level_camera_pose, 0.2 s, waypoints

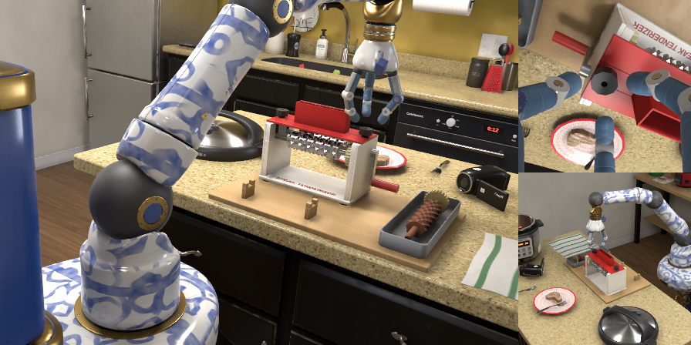R 242 239 1055, 3 100 4, -81 0 58, 43, tips 0 -30 147, 26 14 147, -25 15 147. Base. Camera 438, 3 34 94, 100 -8 0
R561560514503600504419500558043t500500500i500500500m500500500 B500500500

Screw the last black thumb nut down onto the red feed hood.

R557551509509598515422498562069t500487500i512507500m488507500
